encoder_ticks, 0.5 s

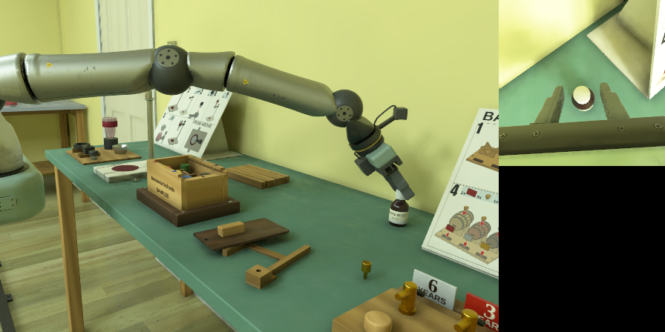R joints 26 78 -33 33 45 36 -16, 760 -496 83, 53 -36 -77, -56 -83 0, 50. Torso joints 521. Camera -11 -947 332, 60 77 -24, 79 -61 3
2345,2935,1671,2418,2555,2452,1864,50,521

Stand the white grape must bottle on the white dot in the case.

2345,2936,1671,2416,2554,2453,1866,0,521
